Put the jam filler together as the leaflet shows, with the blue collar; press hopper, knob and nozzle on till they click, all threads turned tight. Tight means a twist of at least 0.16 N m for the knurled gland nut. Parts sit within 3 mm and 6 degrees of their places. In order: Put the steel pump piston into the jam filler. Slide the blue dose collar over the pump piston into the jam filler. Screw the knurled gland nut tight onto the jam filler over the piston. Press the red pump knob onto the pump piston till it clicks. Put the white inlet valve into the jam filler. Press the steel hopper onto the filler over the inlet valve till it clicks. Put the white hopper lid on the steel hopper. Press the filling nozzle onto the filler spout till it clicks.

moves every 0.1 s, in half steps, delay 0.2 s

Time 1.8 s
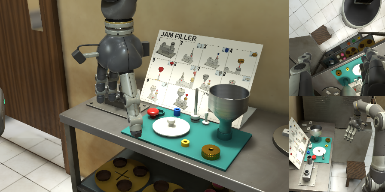C524 R488584417500600500464500593153t500408676i530590678m500590678r470590678e398490448

Ri500517491r500517491
Ri500528483r500528483
hold
Ri500515489r500515489
Ri500508493r500508493
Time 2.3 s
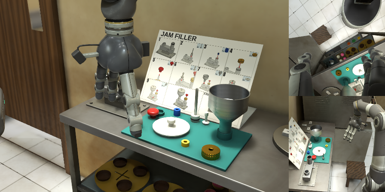C524 R488584417500600500464500593153t500407676i530613666m500590678r470613666e398490448

hold
hold
R501484501t500506500m500494500
R505468507t500512500m500488500
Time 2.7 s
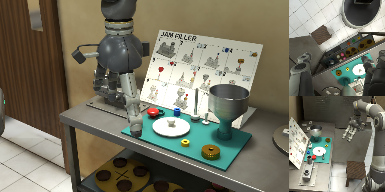C524 R488584417500600500464500593153t500407676i530624657m500590678r470624657e398490448

R515462528501502499500t500511500m500489500
R529466554503502497500t500510499m500490499
R546474577504504496500t500508499m500490499
R555484594503504494500t500507500m500489500
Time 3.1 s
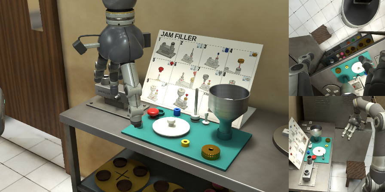C524 R491577421501600501465500594136t500419676i530625657m500578679r470625657e398489450

R561494602504504493500t500506500m500488500
R563500606507506490500t500507500m500488500
R564506607507506490500t500508500m500488500
R566510606507506490500t500508499m500488500
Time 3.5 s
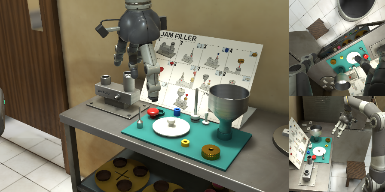C524 R503574442506600503468499595114t500427676i530625657m500564678r470625657e403491453

R566516606506506487500t500508499m500488500
R564518605506506487500t500509500m500488500
R563520603507506490500t500509500m500488500
R563526600507506490500t500510500m500488500
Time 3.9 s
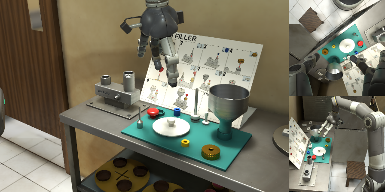C524 R518577466513599507473497596090t500436676i530625657m500549678r470625657e412495457

R559530592505504488500t500510500m500488500
R555530582504504490500t500510500m500488500
R547534570504502493500t500512500m500488500
R539538555503502494500t500512500m500495500
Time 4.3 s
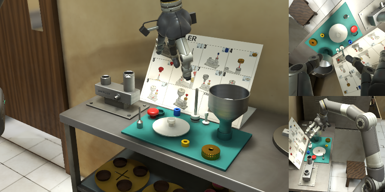C524 R531583488520597510477495597064t500447676i530625657m500534678r470625657e423501463

R528536534503502494500t500512500m500495500
R521534516t500512500m500496500
R512526505t500512500
R507518501t500512500
